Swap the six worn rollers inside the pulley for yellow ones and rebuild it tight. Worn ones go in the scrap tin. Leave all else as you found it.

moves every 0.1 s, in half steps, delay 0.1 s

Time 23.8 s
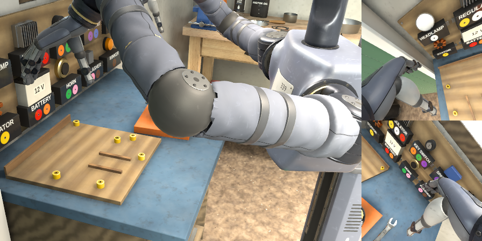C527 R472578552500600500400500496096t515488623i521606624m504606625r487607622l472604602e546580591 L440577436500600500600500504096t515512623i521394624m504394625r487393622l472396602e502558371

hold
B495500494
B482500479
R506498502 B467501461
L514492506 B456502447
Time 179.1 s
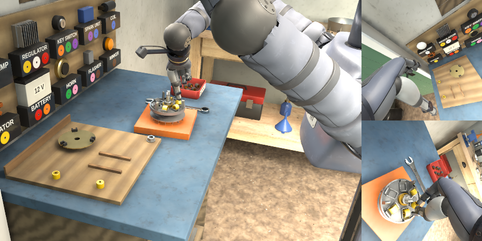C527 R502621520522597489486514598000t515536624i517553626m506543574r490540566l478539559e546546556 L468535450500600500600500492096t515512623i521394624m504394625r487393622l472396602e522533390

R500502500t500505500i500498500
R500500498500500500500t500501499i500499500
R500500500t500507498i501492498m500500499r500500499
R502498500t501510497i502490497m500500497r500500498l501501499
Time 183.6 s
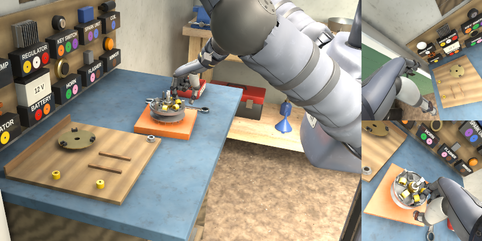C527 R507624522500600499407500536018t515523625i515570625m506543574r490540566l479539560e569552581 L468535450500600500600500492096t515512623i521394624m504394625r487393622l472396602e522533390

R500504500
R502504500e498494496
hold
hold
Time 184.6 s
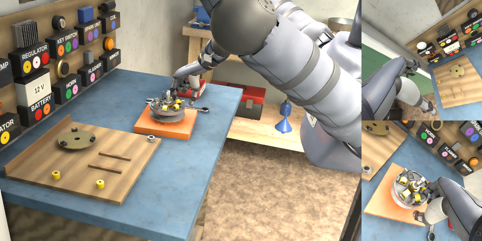C527 R508625521500600499407500536018t515523625i515570625m506543574r490540566l479539560e568552581 L468535450500600500600500492096t515512623i521394624m504394625r487393622l472396602e522533390

hold
hold
hold
R500500504
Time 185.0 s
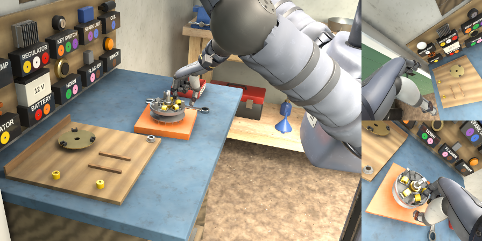C527 R508625521500600499407500536018t515523625i514570626m506543574r490540566l479539560e568552580 L468535450500600500600500492096t515512623i521394624m504394625r487393622l472396602e522533390

R500498506i501499500
R500488504
R500480500
R500476494
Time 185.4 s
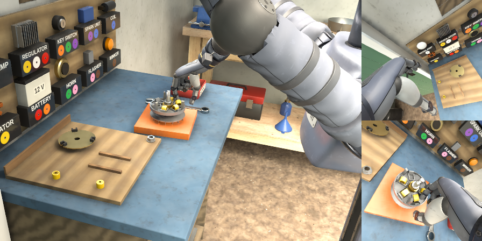C527 R508624521500600499407500536018t515523625i515570626m506543574r490540566l479539560e569552581 L468535450500600500600500492096t515512623i521394624m504394625r487393622l472396602e522533390

R502480488
R504488486
R504496488
R502504492
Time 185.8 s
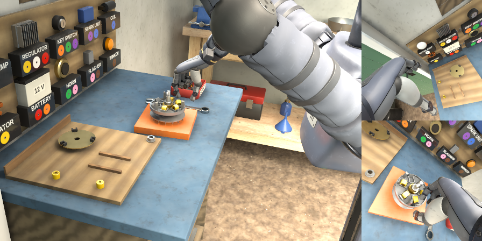C527 R508620520500600499407500536018t515523625i515570626m506543574r490540566l479539560e568550580 L468535450500600500600500492096t515512623i521394624m504394625r487393622l472396602e522533390

R502508496
R500508500
R500506502
R500506502i499500500
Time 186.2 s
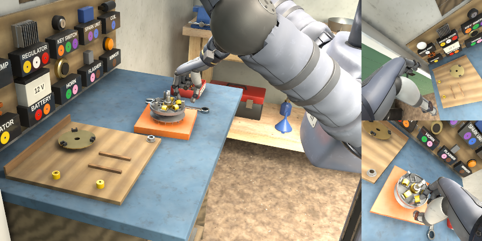C527 R508622519500600499407500536018t515523625i515569626m506543574r490540566l479539560e567550579 L468535450500600500600500492096t515512623i521394624m504394625r487393622l472396602e522533390

R500506502
hold
R500500502
hold
hold
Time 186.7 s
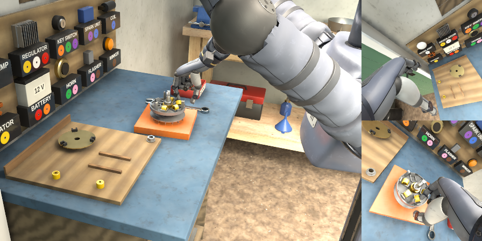C527 R508622519500600499407500536018t515523625i515570626m506543574r490540566l479539560e567550580 L468535450500600500600500492096t515512623i521394624m504394625r487393622l472396602e522533390

R498500504
R498500508
R498504512
R498508510
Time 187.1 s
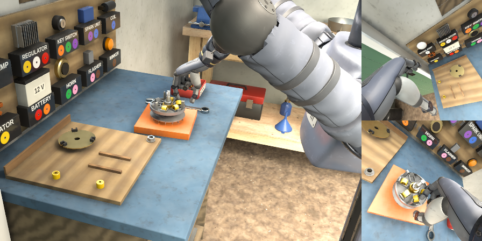C527 R508623520500600499407500536018t515523625i515570626m506543574r490540566l479539560e568551580 L468535450500600500600500492096t515512623i521394624m504394625r487393622l472396602e522533390

R500506506
R500502502
hold
hold
R500498496
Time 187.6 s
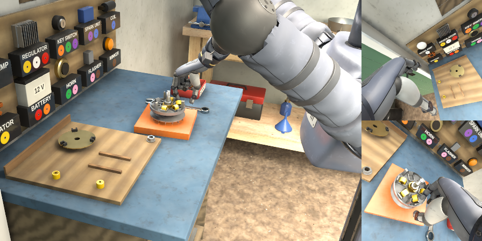C527 R508624521500600499407500536018t515523625i515570626m506543574r490540566l479539560e569552581 L468535450500600500600500492096t515512623i521394624m504394625r487393622l472396602e522533390

R498496494
R500498494
R500502494
R502506496
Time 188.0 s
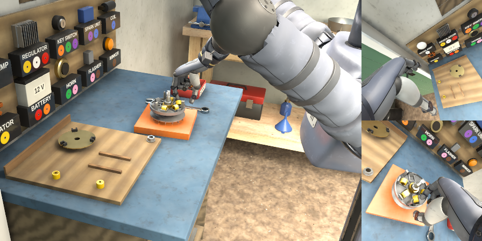C527 R508623520500600499407500536018t515523625i515570626m506543574r490540566l479539560e568551581 L468535450500600500600500492096t515512623i521394624m504394625r487393622l472396602e522533390

R500506498
R500506500
R500506500i501500500
hold
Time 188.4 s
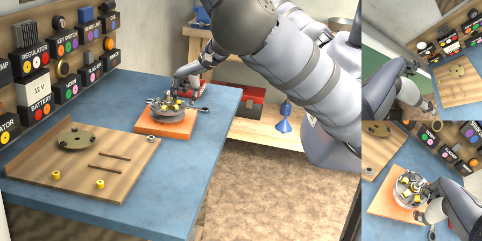C527 R508624520500600499407500536018t515523625i514570626m506543574r490540566l479539560e567552580 L468535450500600500600500492096t515512623i521394624m504394625r487393622l472396602e522533390

R500504500
R500504500
R500506502e500496498
hold
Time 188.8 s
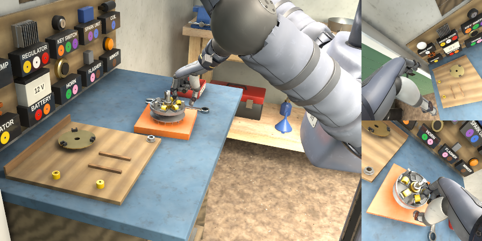C527 R508625520500600499407500536018t515523625i516569625m506543574r490540566l479539560e567552580 L468535450500600500600500492096t515512623i521394624m504394625r487393622l472396602e522533390

hold
Ri499501500
hold
Ri499502500
